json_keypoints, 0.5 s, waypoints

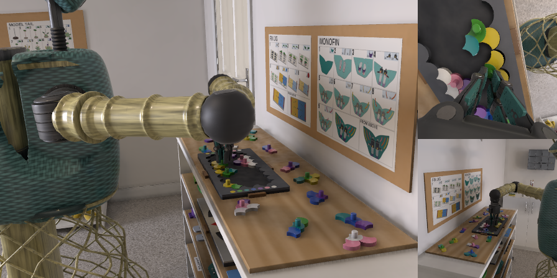R 541 -69 55, 0 0 -100, -85 53 0, 12. Base. Camera 329 -1420 479, 12 96 -26, 99 -13 -5
{"arm": {"points": [541.0, -69.2, 174.7, 554.2, -77.5, 54.6, 527.3, -60.6, 54.7]}, "base": [0.0, 0.0, 0.000]}

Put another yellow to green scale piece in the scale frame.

{"arm": {"points": [535.9, -69.6, 171.6, 544.2, -74.8, 51.6, 527.3, -64.2, 51.6]}}
